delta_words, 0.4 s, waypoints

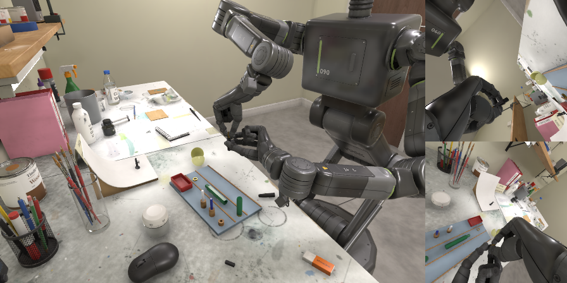R 30 323 638, 2 100 4, -90 0 43, 0, tips 16 39 125, 17 55 126, 6 44 67, -10 42 59, -22 40 54. L 37 353 637, -90 -2 43, -43 7 -90, 6, tips 14 -35 124, 24 -56 125, 7 -56 125, -11 -43 56, -22 -42 51. Base. Camera 511, -2 48 88, 100 4 0

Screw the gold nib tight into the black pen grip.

R right 1 tipaway 1 cw 10 open 1t500499500i500501500m500500500r500500500l500500500 L right 0 tipaway 0 close 6t502485495i499507497m499508496r500500500l500500500 B500500500
